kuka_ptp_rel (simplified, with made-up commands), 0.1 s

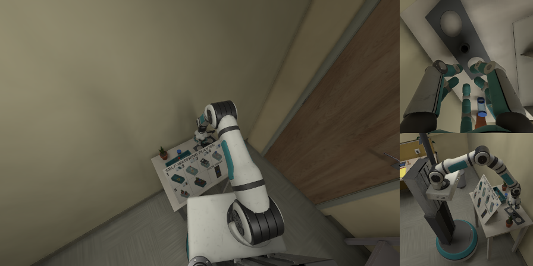R joints -9 64 80 3 29 -123, 682 101 89, 10 4 -99, -63 78 -3, 34, tips 0 -25 147, 24 -8 146, 15 20 147, -15 20 146, -24 -8 146. Torso joints 862. Base. Camera 20 179 1003, 63 -7 -77, -11 -99 0

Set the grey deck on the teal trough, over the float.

PTP_REL {A1 0.90, A2 1.46, A3 -2.69, A4 -0.66, A5 2.77, A6 -0.58}
GRIP(34.1)
